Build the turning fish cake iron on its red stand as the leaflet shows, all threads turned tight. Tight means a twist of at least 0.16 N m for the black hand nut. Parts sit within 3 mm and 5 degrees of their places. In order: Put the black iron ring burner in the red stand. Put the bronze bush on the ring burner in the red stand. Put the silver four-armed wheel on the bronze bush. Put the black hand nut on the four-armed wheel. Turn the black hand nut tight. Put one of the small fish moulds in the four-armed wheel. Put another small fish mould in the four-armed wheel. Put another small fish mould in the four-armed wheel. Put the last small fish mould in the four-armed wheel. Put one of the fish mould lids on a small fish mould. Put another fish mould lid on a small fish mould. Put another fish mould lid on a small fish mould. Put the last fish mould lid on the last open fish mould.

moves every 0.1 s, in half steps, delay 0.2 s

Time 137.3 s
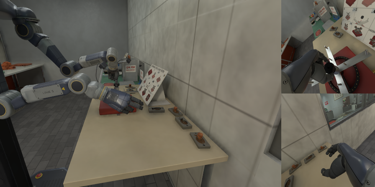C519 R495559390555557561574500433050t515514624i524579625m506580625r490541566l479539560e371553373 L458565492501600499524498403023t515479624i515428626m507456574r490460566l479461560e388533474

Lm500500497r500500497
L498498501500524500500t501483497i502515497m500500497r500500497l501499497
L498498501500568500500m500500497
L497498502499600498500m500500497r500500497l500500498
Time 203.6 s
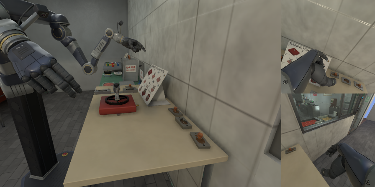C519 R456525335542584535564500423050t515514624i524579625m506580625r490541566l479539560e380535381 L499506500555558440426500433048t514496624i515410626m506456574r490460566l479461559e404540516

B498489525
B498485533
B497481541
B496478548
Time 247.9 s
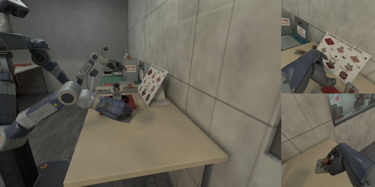C519 R486564389542558570586500449009t515530624i515562625m507545562r490542556l478542551e377580359 L465547532574558465457500410048t514496624i515410626m506456574r490460566l479461559e371581512

R467478594500484500500e520496509
R467482597500484500500e520498514
R467484597500484500500e524498516
R468488596500482500500e525496518
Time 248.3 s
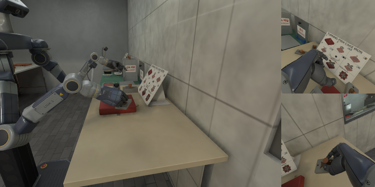C519 R479560411533557575591500459009t515530624i515562625m507545562r490542556l478542551e380580361 L465547532574558465457500410048t514496624i515410626m506456574r490460566l479461559e371581512

R468490596502482499500e525496518
R468490596502484499500e528494520
R467492597500484500500e530492524
R467494594500484500500e530490524
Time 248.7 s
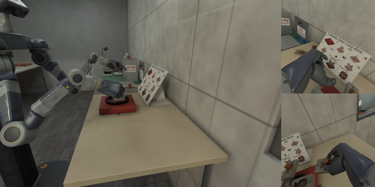C519 R472557432523557579596500471009t515530624i515562625m507545562r490542556l478542551e385580365 L465547532574558465457500410048t514496624i515410626m506456574r490460566l479461559e371581512

R470496590500486500500t504521493r500501500e530490527
R472500586502486499500e528492528
R472506579502486499500e521496527
R479516554e508502521
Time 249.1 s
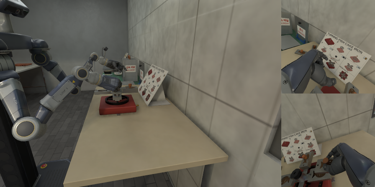C519 R465556453514557581598500483009t515530624i515562625m507545562r490542556l478542551e392578370 L465547532574558465457500410048t514496624i515410626m506456574r490460566l479461559e371581512

R489522528500496500500
R495518508
R496510500
hold
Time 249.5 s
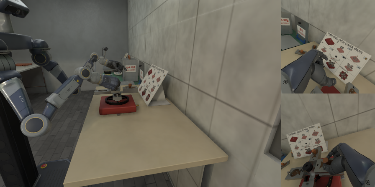C519 R461560465509557582599500489009t517530624i515562625m507545562r490543556l478542551e394578374 L465547532574558465457500410048t514496624i515410626m506456574r490460566l479461559e371581512

hold
hold
Rt501522493
R499498498
R500498496
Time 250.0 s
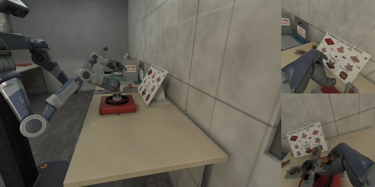C519 R461561466508557582599500490009t517530624i515562625m507545562r490543556l478542551e392579375 L465547532574558465457500410048t514496624i515410626m506456574r490460566l479461559e371581512

hold
hold
hold
R498482501
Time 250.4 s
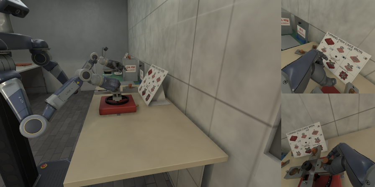C519 R461561465508557582599500490009t516530624i515562625m507545562r490543556l478542551e392579374 L465547532574558465457500410048t514496624i515410626m506456574r490460566l479461559e371581512

R500472500499496498500
R504492500501494497500
R509518499502492499500
R504518500
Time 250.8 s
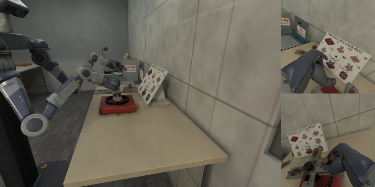C519 R461558465508557582600500491009t516530624i515562625m507545562r490543556l478542551e395577374 L465547532574558465457500410048t514496624i515410626m506456574r490460566l479461559e371581512

hold
hold
hold
R499500498
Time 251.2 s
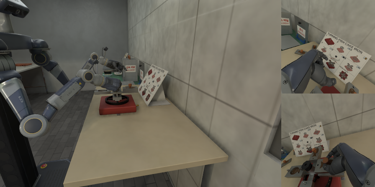C519 R463561465505557582600499495009t516530624i515562625m507545562r490543556l478542551e393578374 L465547532574558465457500410048t514496624i515410626m506456574r490460566l479461559e371581512

R499504498
R497506499
R497508499
R497508499
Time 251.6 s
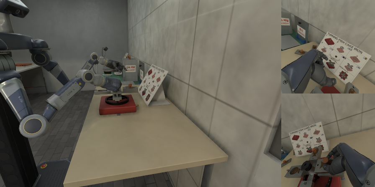C519 R463562465505557582600499494009t516530624i515562625m507545562r490543556l478542551e393578374 L465547532574558465457500410048t514496624i515410626m506456574r490460566l479461559e371581512

R497508499
R499510498
R499510498
R497510499
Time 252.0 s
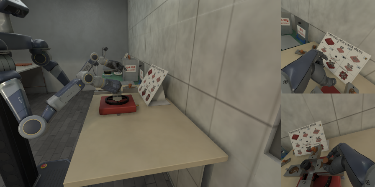C519 R463564466505557582600499494009t516530624i515562625m507545562r490543556l478542551e391580374 L465547532574558465457500410048t514496624i515410626m506456574r490460566l479461559e371581512

R497508499
R497506499
hold
hold
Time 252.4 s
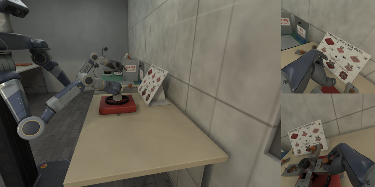C519 R463567465505557582600499494009t516530624i515562625m507545562r490543556l478542551e390581374 L465547532574558465457500410048t514496624i515410626m506456574r490460566l479461559e371581512

Rt501516495i503484495
R499500498504500500500t500506499i501495499
R499498498507500500500t500499500i500501500
R499498498507500500500t500498500i499502500
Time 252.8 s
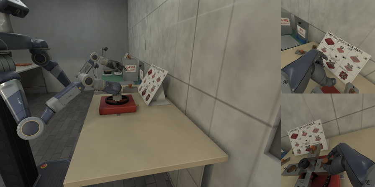C519 R463567465505556582600499494009t516530624i515563626m507545562r490543556l478542551e389581374 L465547532574558465457500410048t514496624i515410626m506456574r490460566l479461559e371581512

Rt500497500i500503500
Rt500496500i500504500
Rt500493500i500508500m500499505r500499502l500498504
Rm500499506r500498506l500499503
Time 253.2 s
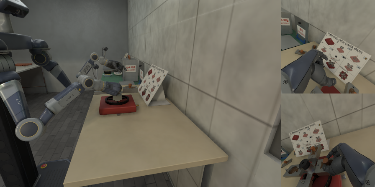C519 R463567465505553585600500494014t516527625i515566626m507545562r490543556l478542551e388582374 L465547532574558465457500410048t514496624i515410626m506456574r490460566l479461559e371581512

Rm500500506r500499504l501498506
Rm499500506l501499504
R497494499t499500500m499499505r500500502l501499504 L498500504500498500500t500495500i500504500
R500480493500502500500m500500502l500500502 L495508519500494500500t500489500i500510500
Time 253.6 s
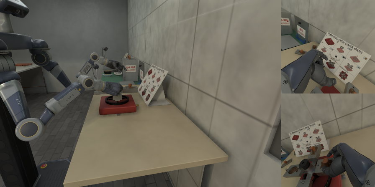C519 R463567465505553585600500494023t516521625i515573626m507544569r490541561l479539556e388582374 L465547532574558465457500410048t514496624i515410626m506456574r490460566l479461559e371581512

R507470480499508498500m500500502r500500502l500500502e515488491 L492520537500488500500t500489500i500510500
R519470454499518498500r500500502e506490487 L491532559500482500500t500490500i500510500
R530478429498526501500r500500502e496498486 L488542574500476500500t501498500i501503500
R534484417498530501500e491502489 L486544583499472498500t500502500i500502500
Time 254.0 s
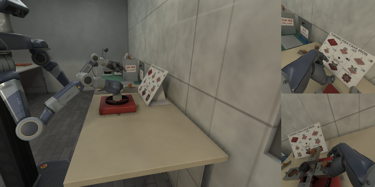C519 R464563462509553584599499490023t515521625i515574626m506544573r490541563l479539559e389581374 L465550538576558469462500407033t515486625i515420626m506456574r490460566l479461559e370582512

R537490413497532499500r500499501e490502492 L485546585500472500500t500498500i500503500
R538494415498532501500r500499501e492500491 L487546587502472499500t500494499i500508499r500500499
R540496414497534502500 L488548586502472499500t500499500i500502500
R540496411497534502500 L488546586500472500500t500499500i500499500r499500500
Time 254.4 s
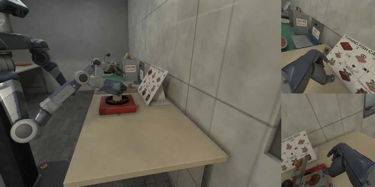C519 R473560444528555579595499467023t515521625i515574626m506544574r490541565l479539560e387581371 L462560557580558485482500402028t515484625i515425626m506456574r490460566l479461559e365584513

R539494412498534501500 L488546586500472500500r500500501
R537496418498532501500e507494491 L489546583500472500500
R535496426498528501500e510490489 L487546584500470500500
R526496443498522501500e508492493 L488544586502470499500
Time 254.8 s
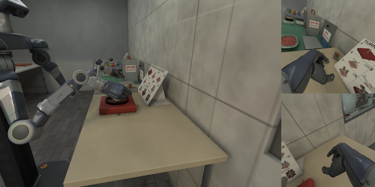C519 R483559424546556569583500445023t515521625i515574626m506544574r490540566l479539560e386581370 L460571577582558502502500400026t515482624i515426626m506456574r490460566l479461559e363585513

R515496463497516499500 L490544585502472499500
L488544582500474500500
R499498498 L490538573499476498500
L492528553499480498500
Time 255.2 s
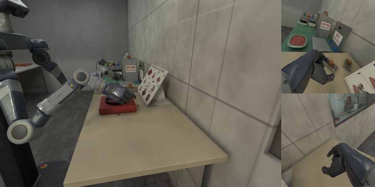C519 R489559413555557561574499433023t515521625i515574626m506544574r490540566l479539560e388580368 L458581596579558519523500403025t515481624i515425626m506456574r490460566l479461559e366583515

L494518534500488500500
L496510516
hold
L497500499500498500500
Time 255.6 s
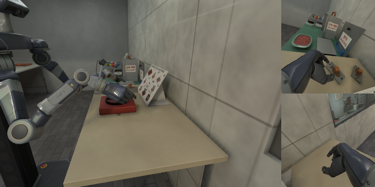C519 R489559413555557561574499433023t515521625i515574626m506544574r490540566l479539560e388580368 L457587607577557528534500406025t515481624i515425626m506456574r490460566l479461559e369580518

hold
hold
L499498498
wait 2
L499498498
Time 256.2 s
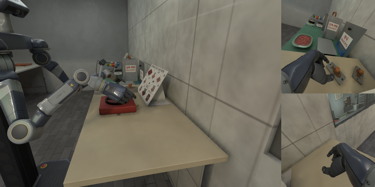C519 R489559413555557561574499433023t515521625i515574626m506544574r490540566l479539560e388580368 L457588607577558529535500406025t515481624i515425626m506456574r490460566l479461559e369580519

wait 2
L509502504
L522510513
L536518521502500499500
L544528527
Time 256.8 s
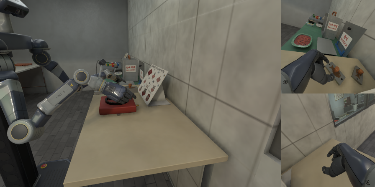C519 R489558413555557561574499433023t515521625i515574626m506544574r490540566l479539560e388580368 L459588608577558529535500406025t515481624i515425626m506456574r490460566l479461559e370580519

L547534528
L542538524t500495500i500505500
L527532514t500488500i500512500
L513524506t500488500i500512500
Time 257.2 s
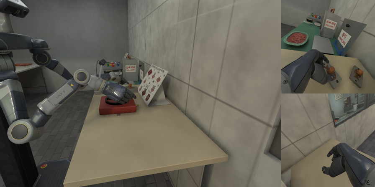C519 R489559413555557561574499433023t515521625i515574626m506544574r490540566l479539560e388580368 L469595614577557529535500406025t515481624i515426626m506456574r490460566l479461559e376572524

L503512501t500489500i501512500
L499502498t500500499i500503499
Lt501493497i502510496m500500499r500500498l500499499
R499500498 Lt502485494i503517493m500500497r500500497l501500497
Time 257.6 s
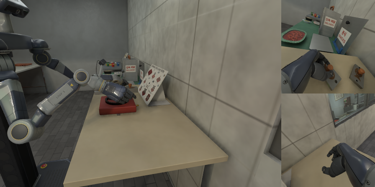C519 R489558413555557561574499433023t515521625i515574626m506544574r490540566l479539560e388580368 L472600616577557529535500406009t515471625i515436627m506456574r490460566l479461559e380567528

Lt502480493i503519492r500500497l501500497
Li503518493m500500497r500500497l501499497
Lt501480494i503519493m500500497r500500497l501500497
Lm500500497r500500497l500500498
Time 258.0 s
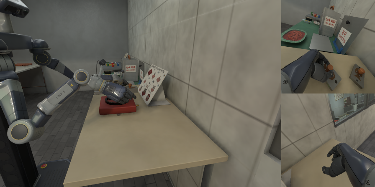C519 R489559413555557561574499433023t515521625i515574626m506544574r490540566l479539560e388580368 L472600616577557529535500406008t516470624i515438625m507456571r490460563l479461557e380567528

Lm500500497r500500497l500500498
hold
L496488498500502500500m500500497r500499497l500499498
L496472493500504500500
